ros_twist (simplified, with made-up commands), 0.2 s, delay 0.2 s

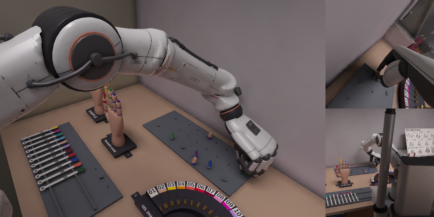R 816 97 30, 2 -5 -100, 40 -91 6, 3, tips 21 49 176, 23 82 178, 9 64 89, -14 60 80, -31 60 72. Base. Camera 372 -213 548, 34 77 -54, 92 -40 2

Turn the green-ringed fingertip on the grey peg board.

twist: {linear: {x: 0.000, y: 0.000, z: 0.000}, angular: {x: 0.00, y: 0.00, z: 0.00}}
gripper: {position: 0.008}
thumb: {thumb_x: -0.001, thumb_y: -0.013, thumb_z: 0.000}
index: {index_x: -0.003, index_y: 0.012, index_z: 0.001}
middle: {middle_x: 0.000, middle_y: 0.000, middle_z: 0.000}
ring: {ring_x: 0.000, ring_y: 0.000, ring_z: 0.000}
little: {little_x: 0.000, little_y: 0.000, little_z: 0.000}
cmd_vel: {linear: {x: 0.000, y: 0.000}, angular: {z: 0.00}}
